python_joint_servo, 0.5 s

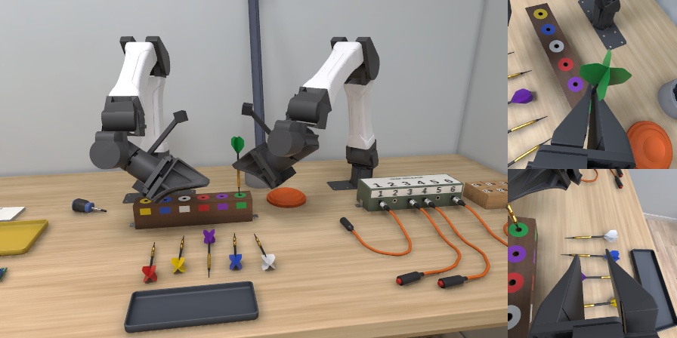R joints -9 -10 135 37 33 76, 321 -173 924, 29 80 -52, 87 0 48, 33. L joints 46 18 102 45 40 107, 223 -92 922, -44 -65 -62, -82 57 -2, 4. Camera 1058 -167 1213, -93 13 -34, 14 99 -1
right.servo_j([-0.158, -0.170, 2.360, 0.652, 0.574, 1.321])
right.gripper.move(0.033)
left.servo_j([0.798, 0.316, 1.779, 0.793, 0.696, 1.867])
left.gripper.move(0.004)

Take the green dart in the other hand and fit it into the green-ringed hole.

left.servo_j([0.798, 0.326, 1.796, 0.778, 0.697, 1.867])
left.gripper.move(0.000)
